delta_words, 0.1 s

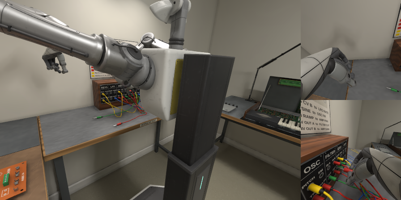R -147 307 1102, -19 83 52, 74 -22 63, 0, tips 18 39 122, 19 61 123, 7 48 68, -11 46 60. L -464 116 717, 9 97 24, 93 0 -36, 5, tips 17 -35 122, 18 -66 124, 7 -47 80, -11 -43 71. Base. Camera 451, 2 32 95, 100 -6 0

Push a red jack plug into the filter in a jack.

R left 6 down 9 away 8 tipaway 0 open 1t503527486i506474483m500499501r500499501 L right 0 close 1t500500500i500500500m500500500r500500500 B500500500
